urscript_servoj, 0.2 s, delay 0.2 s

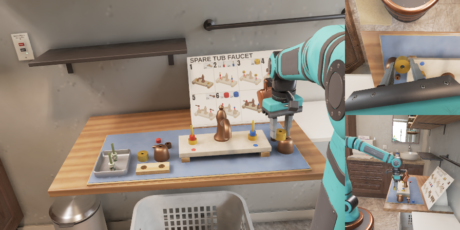R joints 16 -13 122 0 71 -21, 491 -122 868, 0 -1 -100, -10 100 -1, 37. Camera -289 292 1364, 90 -8 -44, -14 -99 -9
servoj([0.2738, -0.2228, 2.1287, -0.0045, 1.2313, -0.3696])
rq_move(169)

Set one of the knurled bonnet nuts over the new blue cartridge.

servoj([0.1321, -0.1300, 1.9666, -0.0008, 1.3033, -0.5272])
rq_move(255)
